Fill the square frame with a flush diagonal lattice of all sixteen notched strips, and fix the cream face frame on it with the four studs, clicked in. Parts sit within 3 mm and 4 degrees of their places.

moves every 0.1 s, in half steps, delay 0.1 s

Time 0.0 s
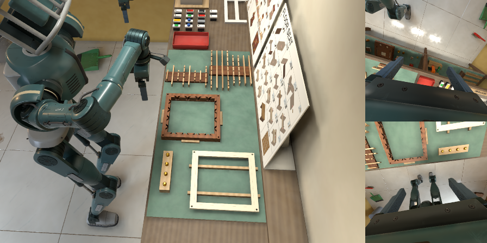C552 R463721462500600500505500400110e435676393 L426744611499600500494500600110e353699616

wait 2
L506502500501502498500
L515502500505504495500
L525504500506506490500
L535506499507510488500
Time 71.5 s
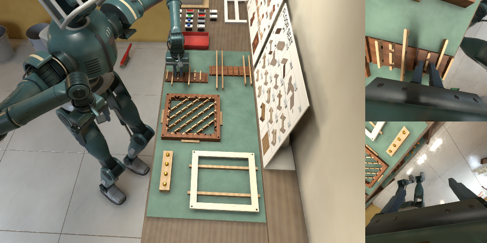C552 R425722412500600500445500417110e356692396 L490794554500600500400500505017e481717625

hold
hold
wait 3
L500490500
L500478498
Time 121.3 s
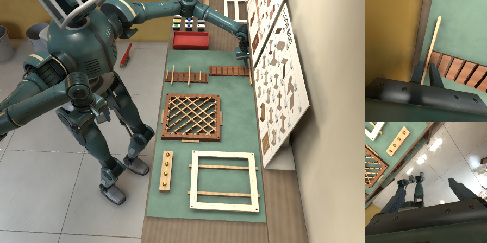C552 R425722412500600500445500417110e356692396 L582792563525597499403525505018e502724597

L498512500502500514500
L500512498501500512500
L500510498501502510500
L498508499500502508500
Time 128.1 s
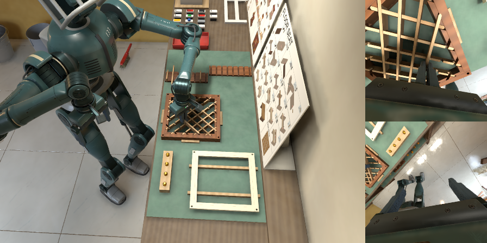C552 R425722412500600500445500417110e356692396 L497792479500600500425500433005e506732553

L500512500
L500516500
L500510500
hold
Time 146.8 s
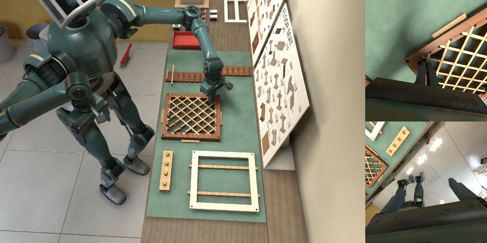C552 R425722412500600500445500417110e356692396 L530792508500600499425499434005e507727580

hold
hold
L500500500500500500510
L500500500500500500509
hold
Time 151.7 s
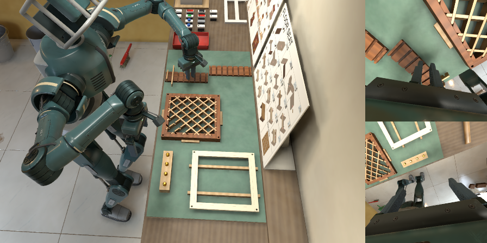C552 R462722403500600500480500402110e404692363 L504787542500600500414500449018e464723605

L456506523500534500500
L456506523500534502500
L457506525500536502500
L459506525500534500500
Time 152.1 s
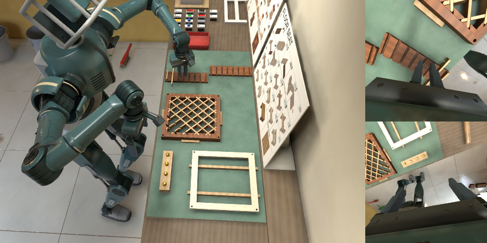C552 R462722403500600500480500402110e404692363 L495788548500600500404500473018e456722611

L460506522500532500500
L466504519500528500500
L471504516500524502500
L480504511500516502500
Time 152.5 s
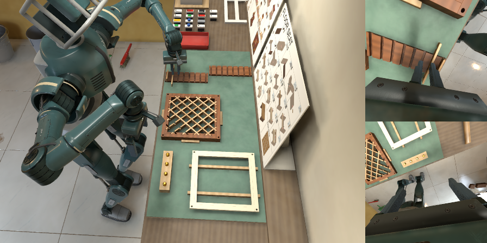C552 R462722403500600500480500402110e404692363 L486789552501600500400501497018e449721616

L487502507500510500500
L495504503
L499506502
hold
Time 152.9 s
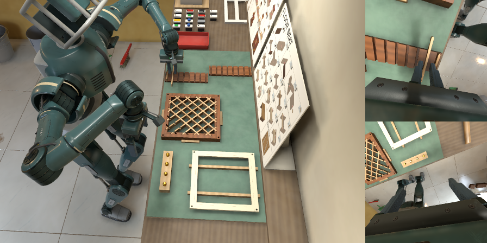C552 R462722403500600500480500402110e404692363 L483790554500600500400500506018e446720618

L500502500
L500502500
hold
hold
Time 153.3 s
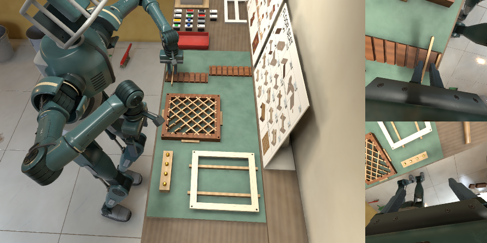C552 R462722403500600500480500402110e404692363 L483791554500600500400500505018e446720618

hold
L500490498
L500482492
L498486468
L498494445
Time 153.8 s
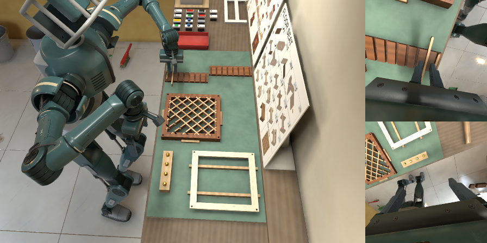C552 R462722403500600500480500402110e404692363 L483789554500600500400500505018e446720617

L498498435500502500500e557510465
L497498439
L496498453
L497500470
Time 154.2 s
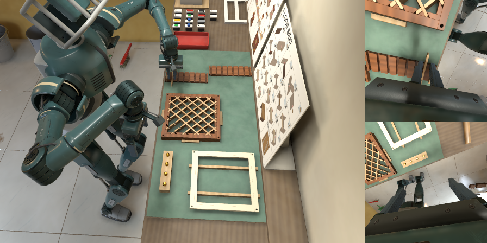C552 R462722403500600500480500402110e404692363 L483788541500600500400500506018e457722611

L498504486
L501506496500500500500
L500506500
hold
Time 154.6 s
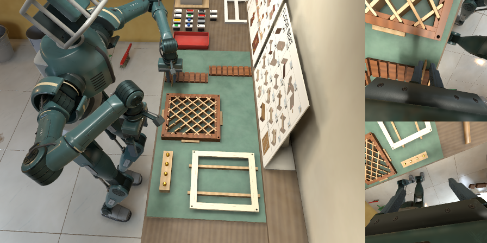C552 R462722403500600500480500402110e404692363 L482789537500600500400500506018e460724608

hold
hold
hold
L502498508
L502498518
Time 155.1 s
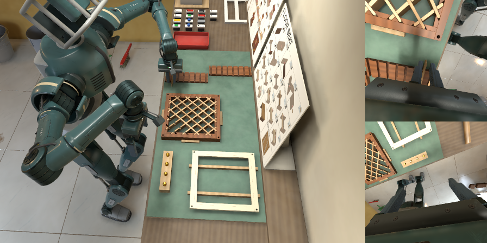C552 R462722403500600500480500402110e404692363 L482789537500600500400500506018e460724608

L501500537
L501504553
L503506559
L502506557
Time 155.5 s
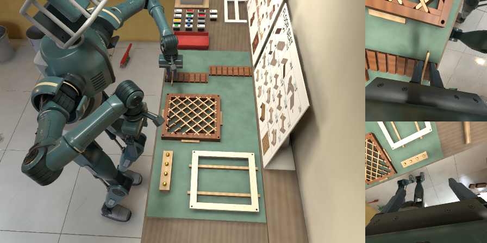C552 R462722403500600500480500402110e404692363 L483789546500600500400500506018e454722613

L503504543
L501502529
L502504514
L501506504
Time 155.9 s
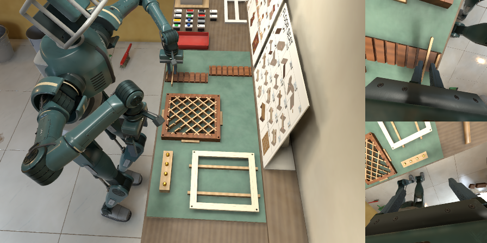C552 R462722403500600500480500402110e404692363 L483790554500600500400500506018e446720618

L500506500
hold
hold
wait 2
L500512500
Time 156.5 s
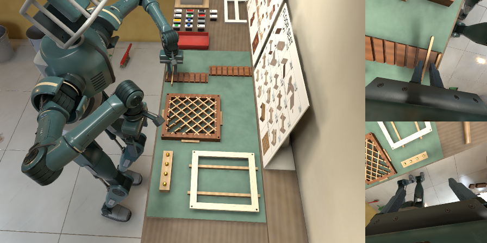C552 R462722403500600500480500402110e404692363 L483791554500600500400500506018e446720618

L500522502
L500524502
L500520500
L500512500
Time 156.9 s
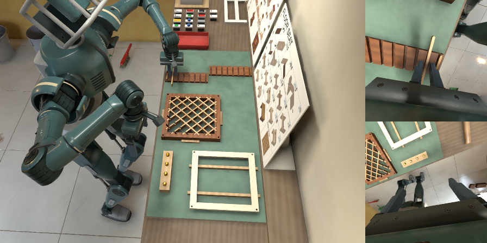C552 R462722403500600500480500402110e404692363 L483795555500600500400500506018e447721617

hold
L500502500
L500500500500500500482
hold
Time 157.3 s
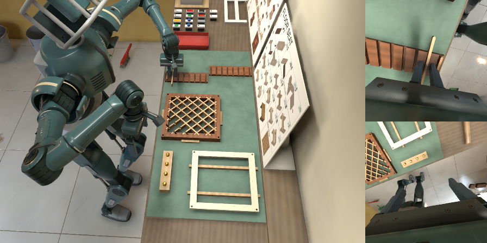C552 R462722403500600500480500402110e404692363 L483796555500600500400500506018e447721617

hold
L500500500
hold
hold
L500490500
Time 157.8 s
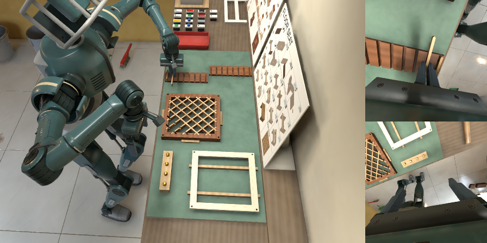C552 R462722403500600500480500402110e404692363 L483796555500600500400500506005e447721617

L500476498
L501460487500498500500
L503454470500492500500
L505468437500482500500
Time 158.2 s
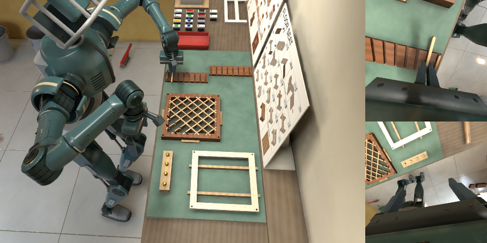C552 R462721403500600500480500402110e404692363 L483790553500600500400500504005e447720617

L507488407500474500500e583518444
L510500394500472502500e593520429
L511500390500470500500
L508500393500470500500
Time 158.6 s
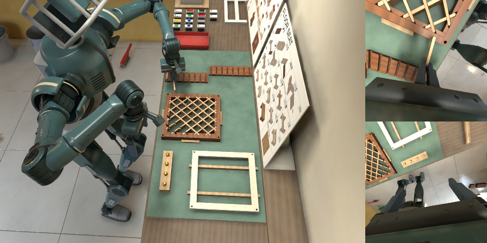C552 R462722403500600500480500402110e404692363 L485788533499600500401499486005e462723607

L507500391500470498500
L508500393500470500500
L508500393500470500500
L510500392498470499500
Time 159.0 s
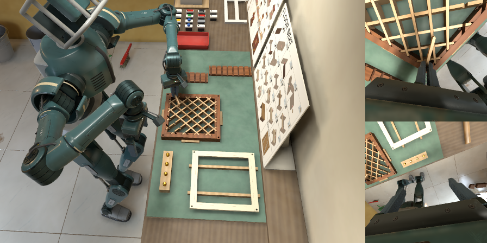C552 R462722403500600500480500402110e404691363 L487788513499600501406500467005e478729587

L510500392498470499500
L508498395500470500500
L507498397500472500500
L506500412500476498500
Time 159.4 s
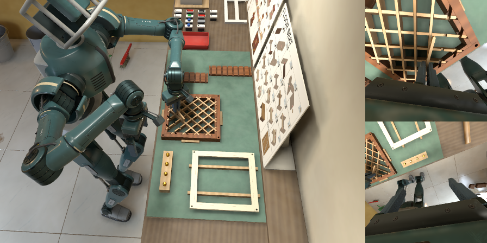C552 R462722403500600500480500402110e404692363 L489787487499600500417499444005e486732565

L506502433500480498500
L505504455498488500500
L503508472498494500500
L501510487
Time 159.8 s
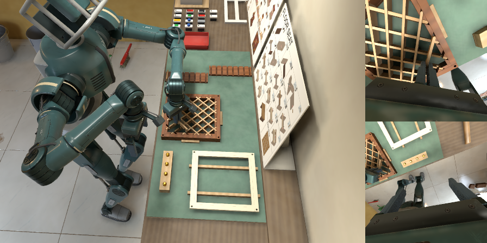C552 R462722403500600500480500402110e404692363 L490788475499600500424499435005e487733549

L500508498500498500500
hold
L500504502
L500502500
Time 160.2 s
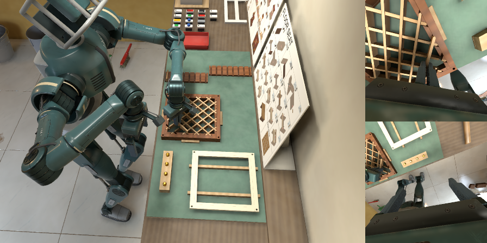C552 R462722403500600500480500402110e404692363 L490789473499600500425499434005e487734548

hold
hold
L500506502
L501510504501502498500
L501512504
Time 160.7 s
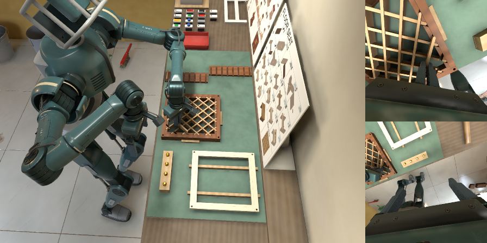C552 R462722403500600500480500402110e404692363 L490790473499600500425499434005e487735548

L500508500
L498506499
hold
L495506497
